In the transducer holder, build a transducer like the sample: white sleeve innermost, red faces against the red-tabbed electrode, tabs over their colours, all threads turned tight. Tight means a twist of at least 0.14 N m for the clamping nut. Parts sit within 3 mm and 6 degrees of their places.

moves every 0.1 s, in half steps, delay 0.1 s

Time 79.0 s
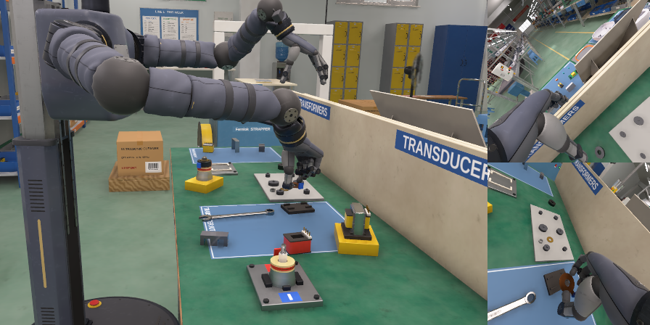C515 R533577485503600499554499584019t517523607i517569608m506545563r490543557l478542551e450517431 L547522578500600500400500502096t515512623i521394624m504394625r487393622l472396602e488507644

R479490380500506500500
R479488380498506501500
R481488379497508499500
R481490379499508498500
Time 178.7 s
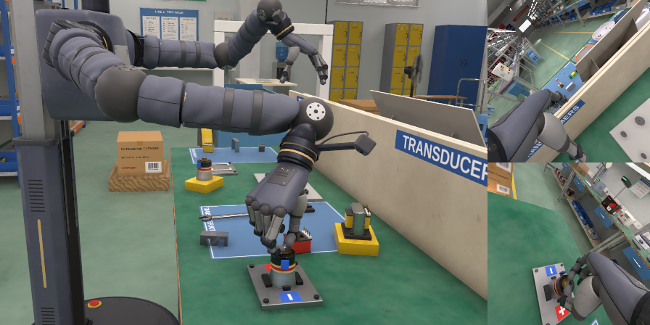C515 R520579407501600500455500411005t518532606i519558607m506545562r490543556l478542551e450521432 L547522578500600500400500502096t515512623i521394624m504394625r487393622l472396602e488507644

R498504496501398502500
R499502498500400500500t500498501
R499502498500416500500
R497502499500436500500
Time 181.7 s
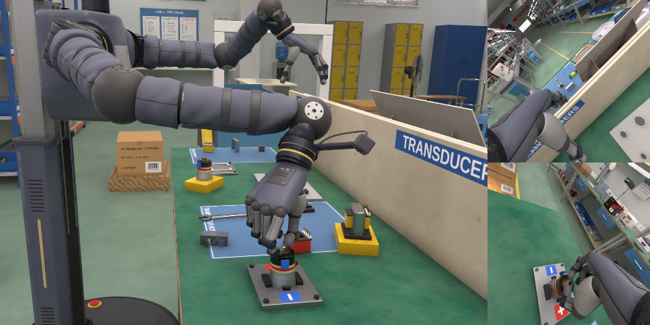C515 R519578408500600501444501417002t518534607i519559608m506543573r490540566l479539560e453522434 L547522578500600500400500502096t515512623i521394624m504394625r487393622l472396602e488507644

Rt500503498i500496498l500501499
Rt501514493i502489493m500500498r500500497l500500498
Rt503522487i504483487m500500497l501500497
Rt503523485i505481485m500500497r500500497l501500497
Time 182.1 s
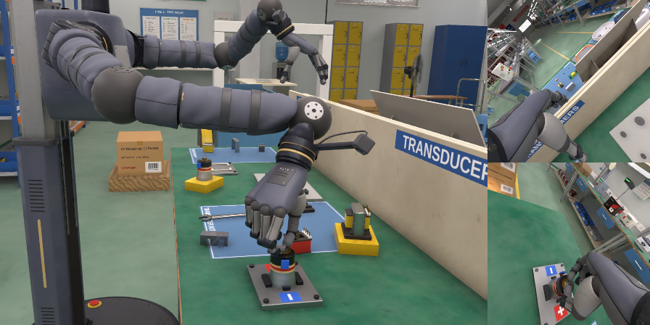C515 R519578408500600501444501417002t518533606i518557608m507543573r490540565l479539558e453522434 L547522578500600500400500502096t515512623i521394624m504394625r487393622l472396602e488507644

Rt503524485i505479485m500500497r500500497
R500500500500492500500m500500497r500500497l500500497
R500500500500484500500i505479484m500500497r500500497
R499502498500476500500t503524484m500500497r500500497l500501498
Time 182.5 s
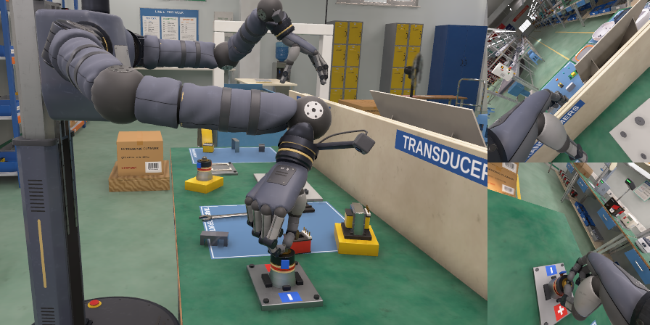C515 R519578408500600501447501415001t518534607i518557609m507543569r490540561l479539555e452522433 L547522578500600500400500502096t515512623i521394624m504394625r487393622l472396602e488507644

R499502498500470500500m500500497r500501497l500501498e473490482
R499502498498472501500
R499502498500478500500m500501497r500501498l500501498
R499502498500488500500
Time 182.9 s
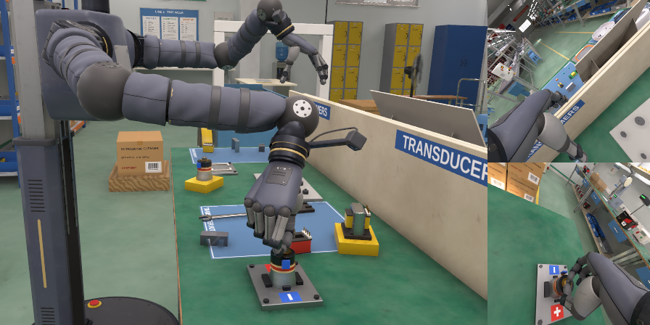C515 R519578408500600500466500406001t519534607i518557609m507543565r490541558l479540552e447520430 L547522578500600500400500502096t515512623i521394624m504394625r487393622l472396602e488507644

hold
Ri505478483m500501499r499501499l500501499
hold
hold
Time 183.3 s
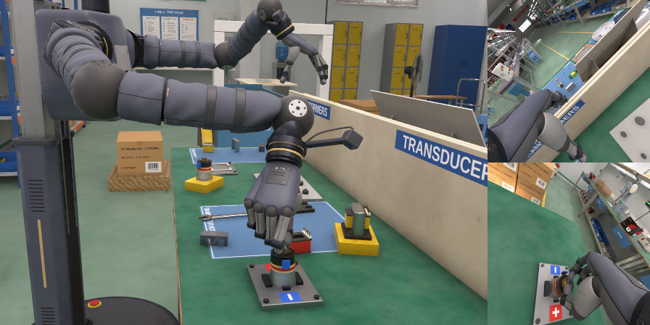C515 R519578408500600500469500405002t519534607i519557609m507545563r490541556l478542551e447520430 L547522578500600500400500502096t515512623i521394624m504394625r487393622l472396602e488507644

R499502498500488500500r500502499
R499500498500474500500
R499500498500460500500
R501500497500452500500
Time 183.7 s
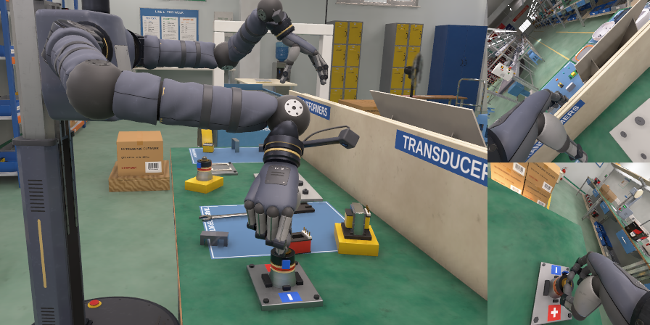C515 R519578408500600500482500402002t519534607i519557609m507545563r490543555l478542551e442519427 L547522578500600500400500502096t515512623i521394624m504394625r487393622l472396602e488507644

R501500497500448500500
R501500497500448500500
R501500497500456500500
R499500498500468500500
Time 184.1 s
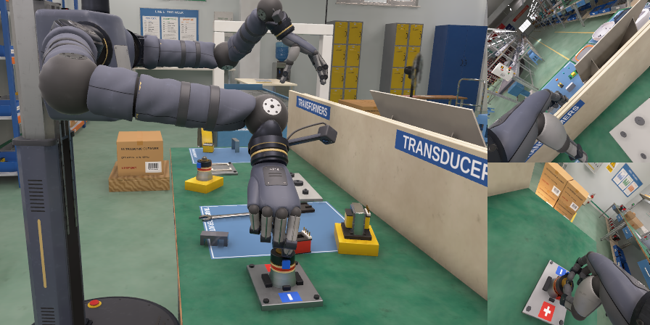C515 R519578407500600500520500402002t519534607i519557609m507545563r490543555l478542550e434516424 L547522578500600500400500502096t515512623i521394624m504394625r487393622l472396602e488507644

R499500498500482500500
hold
hold
R502500499499478498500t501522486i504480484
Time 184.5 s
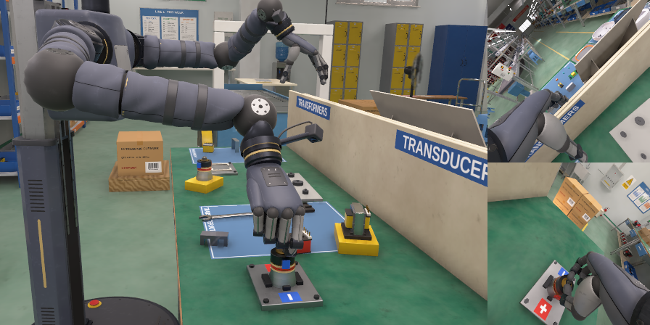C515 R519578407499600500531501405002t519534607i519557609m507545563r490543555l478542550e432516423 L547522578500600500400500502096t515512623i521394624m504394625r487393622l472396602e488507644

R502500499500454500500t501518489i504482487
R502502499502432499500t500516491i503484489
R502502499502416499500t500514492i503486490
R502500499500416500500t500513493i503487491
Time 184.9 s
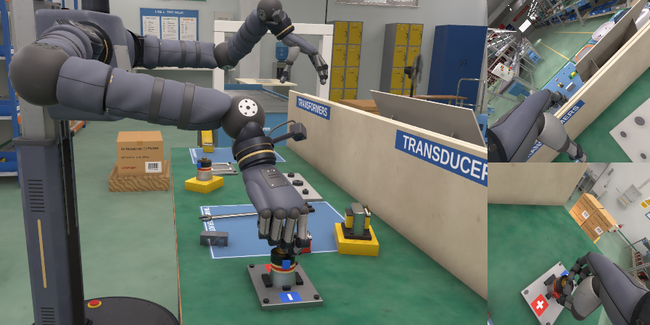C515 R520578407499600501565501424002t519534607i519557608m507545563r490543555l478542550e423512420 L547522578500600500400500502096t515512623i521394624m504394625r487393622l472396602e488507644

R502500499500424500500t499512493i502488492
R500502500500430500500t499511494
R501500502501434497500i500490494
R503500501501436497500t502510496i494492495
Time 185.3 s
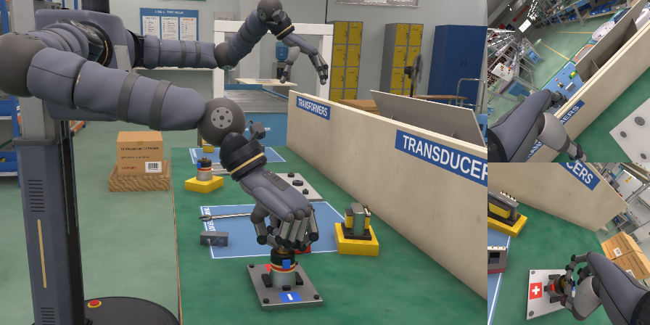C515 R520578407499600500596501471001t516534606i527555608m507545563r490543555l478542550e420510420 L547522578500600500400500502096t515512623i521394624m504394625r487393622l472396602e488507644

R502500499500436500500t503510495
R502500499500436500500i499490494
R502502499500434500500e533512508
R502502499500426500500t502510495
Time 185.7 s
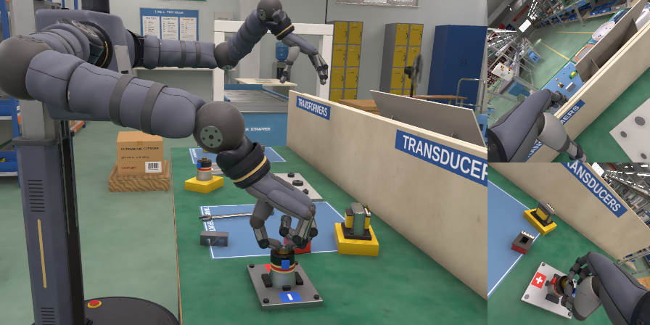C515 R520578407499600500598501519002t517534607i520557609m507545563r490543555l478542550e425513421 L547522578500600500400500502096t515512623i521394624m504394625r487393622l472396602e488507644

R501502502500414500500
R501502502500416500500
R501502502500432500500
R499502503501456502500
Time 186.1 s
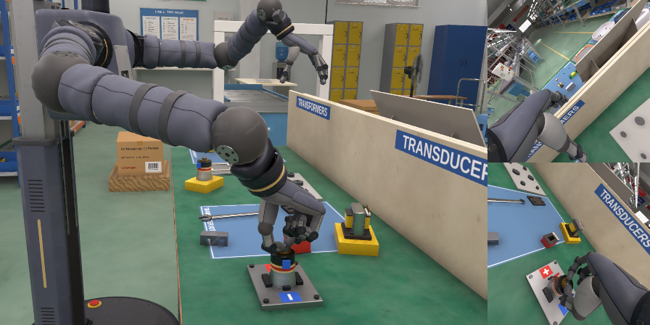C515 R521578407501600500570500571002t518534606i521557608m507545563r490543555l478542550e441518427 L547522578500600500400500502096t515512623i521394624m504394625r487393622l472396602e488507644

R498502501499480503500
hold
hold
hold
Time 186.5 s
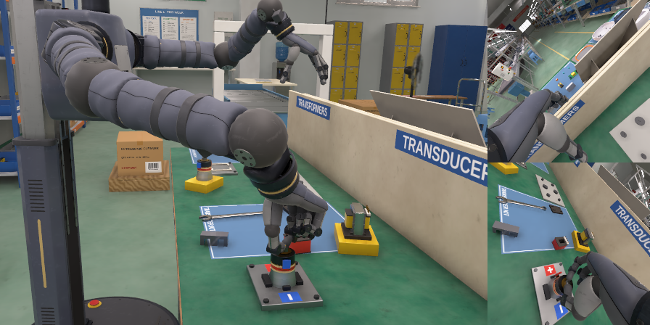C515 R521578408500600500560500580002t518534606i521557608m507545563r490543555l478542550e445519429 L547522578500600500400500502096t515512623i521394624m504394625r487393622l472396602e488507644

hold
Rt501505498i500495497
Rt500501500i500499500
Rt500498500i500501500
R500500500t500496501i500503500
Rt500496500i500504500
Rt500494501i499508500m500499503r500499502l500499501
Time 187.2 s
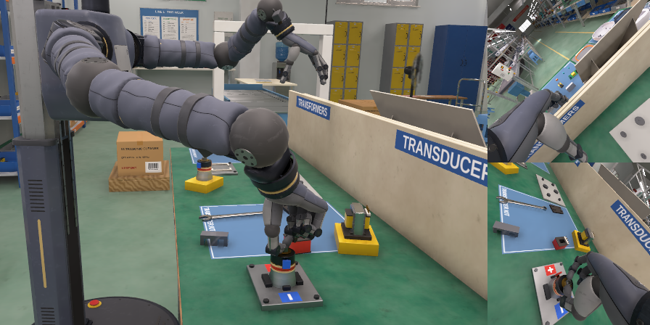C515 R521578408500600499560501580007t518530607i520560609m507545563r490543555l478542550e445519429 L547522578500600500400500502096t515512623i521394624m504394625r487393622l472396602e488507644

Rt500498499i498506499m500499506r500498506l501498505
Rm500500506r500499504l500499504
Ri498500499m500500506r500497504l501498504
Ri499500500m500499505r500499505l501499504
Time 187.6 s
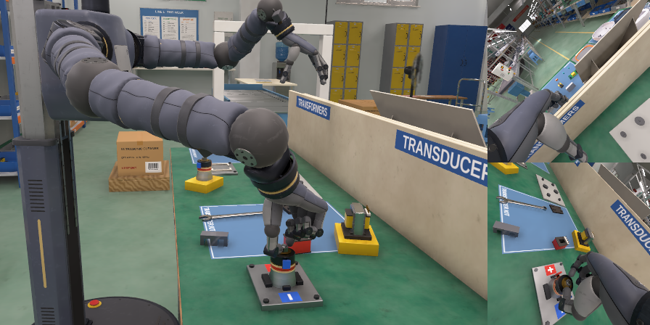C515 R521578408500600499560501580012t518528606i518566608m507544570r490541561l478540555e445519429 L547522578500600500400500502096t515512623i521394624m504394625r487393622l472396602e488507644

Rm500499504l501499504
Rr500501503
R500498500500506500500r500500502
R500494500500516500500l500500501
